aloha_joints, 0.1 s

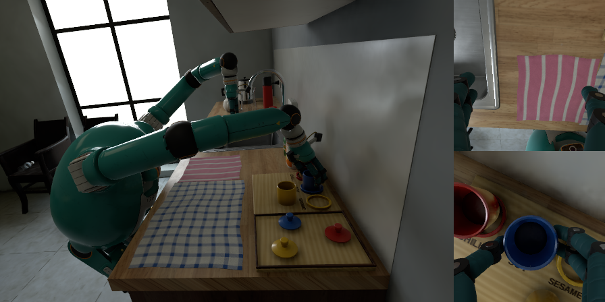R joints 132 44 -103 48 117 -66 90, 742 -124 56, 33 18 -93, 48 -88 0, 51, tips 0 -33 145, 12 35 147, -12 34 147. L joints 152 72 -96 92 -57 100 -39, 489 201 194, 0 0 -100, 0 -100 0, 126, tips 0 75 145, 12 -74 147, -12 -74 147. Torso joints 379. Base. Camera 563 -848 456, -11 92 -37, 99 7 -11
[2.654, 1.251, -1.682, 1.604, -0.996, 1.751, -0.676, 1.00, 0.000, 0.075, 0.145, 0.012, -0.074, 0.147, -0.012, -0.074, 0.147, 2.299, 0.761, -1.790, 0.845, 2.047, -1.152, 1.579, 0.40, 0.000, -0.033, 0.145, 0.012, 0.035, 0.147, -0.012, 0.034, 0.147, 0.379, 0.000, 0.000, 0.000]

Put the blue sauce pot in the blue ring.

[2.654, 1.252, -1.682, 1.604, -0.996, 1.751, -0.676, 1.00, 0.000, 0.075, 0.145, 0.012, -0.074, 0.147, -0.012, -0.074, 0.147, 2.295, 0.761, -1.789, 0.846, 2.045, -1.149, 1.579, 0.29, 0.000, -0.027, 0.144, 0.012, 0.030, 0.146, -0.012, 0.029, 0.146, 0.379, 0.000, 0.000, 0.000]
